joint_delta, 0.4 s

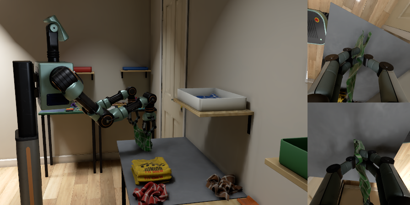R joints 37 -14 74 -5 -107 -168, 601 -102 904, 5 12 -99, -99 10 -4, 0, tips 0 -4 146, 12 9 146, -12 5 147. L joints 37 -8 76 0 -109 -169, 603 155 906, 6 -12 -99, 99 11 4, 0, tips 0 7 145, 12 -5 145, -12 -3 147. Torso joints 731. Base. Camera -137 -1629 1413, 44 88 -18, 89 -45 1

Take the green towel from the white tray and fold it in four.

R481506595511460487500t500526484i500481491m500479488 L485481584492467502500t500477486i500517491m500521489 B500500500
